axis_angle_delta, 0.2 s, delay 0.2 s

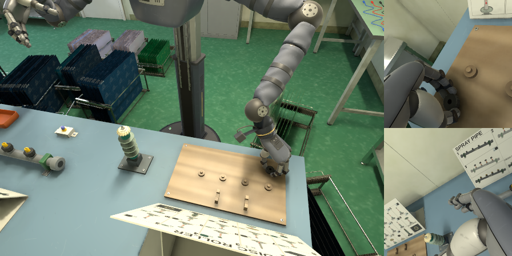R 510 -100 436, -1 90 -44, 93 -15 -33, 96, tips 15 -12 123, 21 106 124, 4 106 125, -13 107 122, -28 104 102. L 357 609 16, 0 0 -100, -28 -96 0, 22, tips 15 -27 124, 24 -62 125, 6 -64 125, -9 -40 63, -21 -39 57. Base. Camera 840 617 676, -57 -38 -73, -51 86 -4

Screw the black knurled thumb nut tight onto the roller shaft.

right position: 0.0 0.0 0.0; rotation: 0.17 -0.98 0.07 0.1
left position: 0.0 0.0 0.9; gripper: 0.7; thumb: 0.2 -1.7 -0.4; index: -0.2 0.9 -0.2; middle: 0.0 0.7 -0.3; ring: -0.1 0.0 -0.5; little: 0.0 -0.1 -0.4
